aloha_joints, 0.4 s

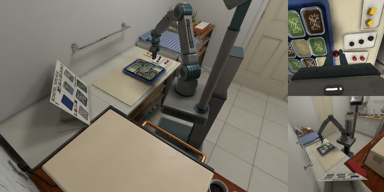R joints 52 32 12 108 -10 42 -20, 420 -327 92, -1 0 -100, -23 -97 0, 20. Torso joints 498. Base. Camera 26 967 872, 25 -68 -69, -93 -38 3
[0.900, 0.553, 0.214, 1.878, -0.178, 0.738, -0.353, 0.18, 0.498, 0.000, 0.000, 0.000]

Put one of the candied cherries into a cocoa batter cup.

[0.726, 0.659, 0.207, 1.696, -0.181, 0.812, -0.205, 0.15, 0.498, 0.000, 0.000, 0.000]
